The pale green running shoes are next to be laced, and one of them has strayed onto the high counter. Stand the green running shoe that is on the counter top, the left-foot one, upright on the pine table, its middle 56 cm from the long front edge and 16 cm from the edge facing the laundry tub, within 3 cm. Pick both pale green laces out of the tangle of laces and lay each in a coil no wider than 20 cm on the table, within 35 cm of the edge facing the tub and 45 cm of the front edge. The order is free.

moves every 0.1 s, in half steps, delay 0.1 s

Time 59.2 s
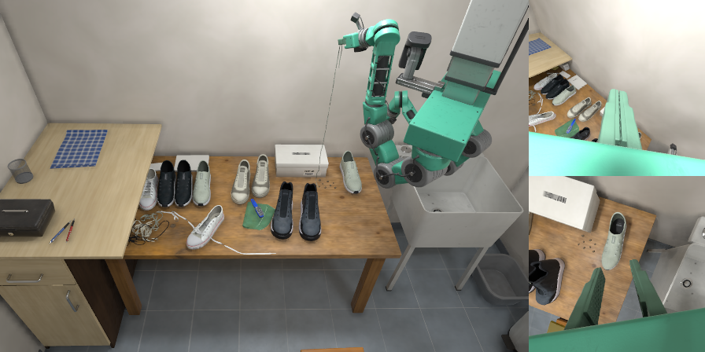C543 R664795671481594529583500556039e730782590 L578651617451544575584500555000e620716554

B457471501
B460473501
B464475500
B468478500
B471480500
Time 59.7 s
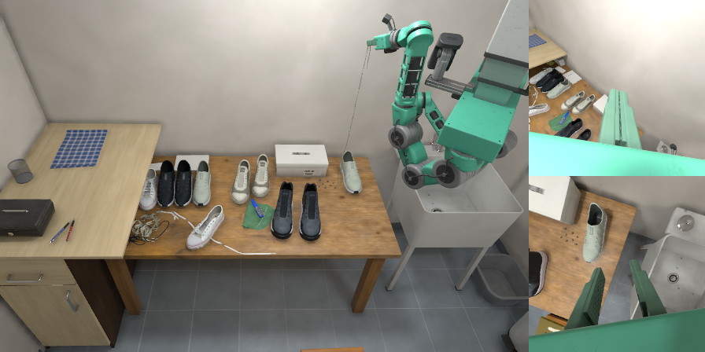C543 R691795670481594528583500556039e757782590 L606651617451544575584500555000e647716554

B474483500
B478486500
B483488501
B487491501
B491494500
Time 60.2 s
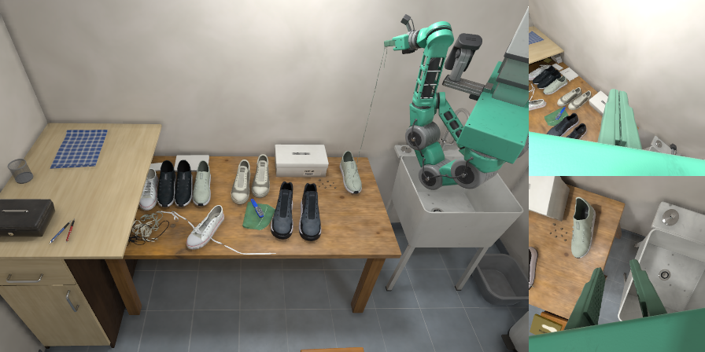C543 R707795670481594528583500556039e773782590 L621651616451544575584500555000e663716553

B495497500
hold
hold
hold
hold
